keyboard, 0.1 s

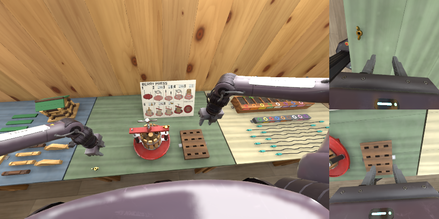R 239 557 334, 0 100 0, 100 0 8, 44. L -390 695 222, 0 100 0, -12 0 99, 44. Base. Camera 778, 0 79 62, 100 0 0

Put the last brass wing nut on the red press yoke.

R> d1 f1 w2 L> d1 w1 B -11 6 0.0
